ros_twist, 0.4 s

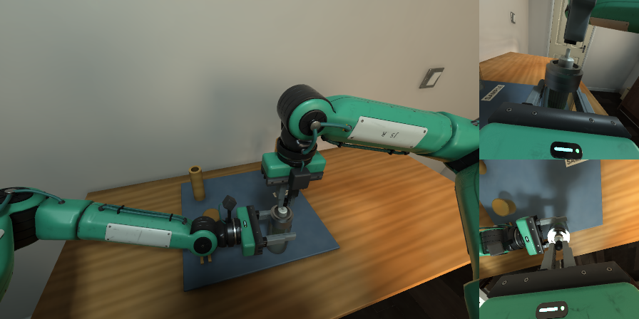R 413 -166 199, 0 0 -100, 0 -100 0, 14. L 415 -183 102, -1 -100 -2, -100 1 -1, 57. Camera 141 -16 531, 79 -14 -60, -17 -99 0

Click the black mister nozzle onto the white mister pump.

right_twist: {linear: {x: 0.001, y: 0.001, z: -0.010}, angular: {x: 0.00, y: 0.00, z: 0.00}}
right_gripper: {position: 0.000}
left_twist: {linear: {x: 0.000, y: 0.000, z: 0.000}, angular: {x: 0.00, y: 0.00, z: 0.00}}
left_gripper: {position: 0.049}
